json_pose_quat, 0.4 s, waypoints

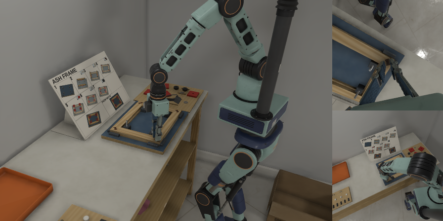R 263 383 55, 1 0 -100, -87 49 -1, 17. Base. Camera -371 1191 772, 51 -70 -50, -80 -61 4
{"arm": {"position": [0.263, 0.383, 0.055], "rotation": [0.002, -0.507, 0.862, -0.002], "gripper": 0.017}, "base": [0.000, 0.000, 0.000]}

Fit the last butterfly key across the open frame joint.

{"arm": {"position": [0.263, 0.383, 0.058], "gripper": 0.007}}
